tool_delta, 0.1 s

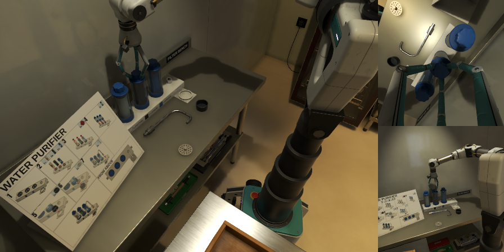R -211 678 892, 0 100 0, -85 0 53, 33, tips 0 -23 199, 20 12 199, -19 13 199. Base. Camera 884, 0 74 67, 100 0 0

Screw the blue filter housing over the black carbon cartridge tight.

R500499499500500572485t500524492i473482489m528479487 B500500500
